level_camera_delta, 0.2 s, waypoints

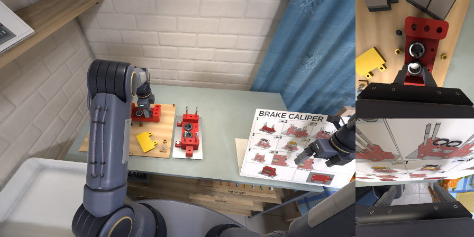R 492 539 240, 0 100 0, 100 0 -8, 100. L -159 619 556, 0 100 0, 7 0 100, 40. Base. Head 12 50. Camera 1501, 0 77 64, 100 0 0

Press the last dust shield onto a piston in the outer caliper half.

R500500499 L500513499 B500500500
